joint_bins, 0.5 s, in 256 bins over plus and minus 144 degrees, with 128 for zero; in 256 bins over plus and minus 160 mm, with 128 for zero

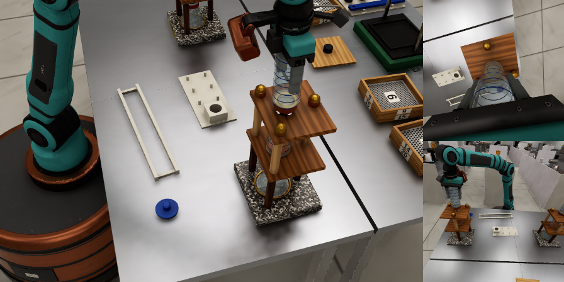R joints 63 15 65 2 98 139, 407 -659 393, 4 -2 -100, -37 -93 0, 58. Base. Camera -143 -1150 1008, 39 54 -75, 81 -59 0

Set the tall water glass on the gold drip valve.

128 128 128 128 129 128 108 128 128 128
